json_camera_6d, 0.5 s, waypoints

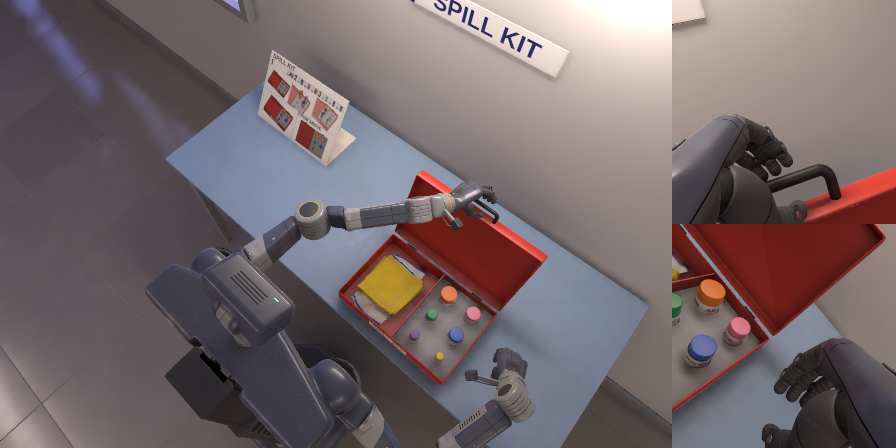R 448 403 1271, 4 46 89, 39 -82 41, 31, tips 15 24 124, 21 69 126, 4 70 125, -13 70 122, -27 72 110. L 440 -49 1339, 69 35 63, -57 80 17, 34, tips 16 -23 124, 21 -73 125, 4 -72 125, -12 -72 122, -28 -75 109. Base. Camera 2393, -4 -46 -89
{"right": {"position": [0.448, 0.403, 1.271], "rotation": [-0.919, -0.331, 0.213, 0.392, -0.824, 0.410], "gripper": 0.031, "thumb": [0.015, 0.024, 0.124], "index": [0.021, 0.069, 0.126], "middle": [0.004, 0.070, 0.125], "ring": [-0.013, 0.070, 0.122], "little": [-0.027, 0.072, 0.110]}, "left": {"position": [0.440, -0.049, 1.339], "rotation": [0.446, 0.482, -0.754, -0.573, 0.801, 0.174], "gripper": 0.034, "thumb": [0.016, -0.023, 0.124], "index": [0.021, -0.073, 0.125], "middle": [0.004, -0.072, 0.125], "ring": [-0.012, -0.072, 0.122], "little": [-0.028, -0.075, 0.109]}, "base": [0.000, 0.000, 0.000]}

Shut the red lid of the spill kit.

{"right": {"position": [0.448, 0.403, 1.271], "rotation": [-0.919, -0.331, 0.212, 0.392, -0.824, 0.410], "gripper": 0.031, "thumb": [0.015, 0.024, 0.124], "index": [0.021, 0.070, 0.125], "middle": [0.004, 0.070, 0.125], "ring": [-0.013, 0.070, 0.122], "little": [-0.028, 0.072, 0.109]}, "left": {"position": [0.441, -0.048, 1.340], "rotation": [0.447, 0.483, -0.753, -0.573, 0.801, 0.174], "gripper": 0.020, "thumb": [0.015, -0.029, 0.124], "index": [0.021, -0.065, 0.125], "middle": [0.004, -0.062, 0.125], "ring": [-0.012, -0.061, 0.122], "little": [-0.028, -0.066, 0.109]}, "base": [0.000, 0.000, 0.000]}
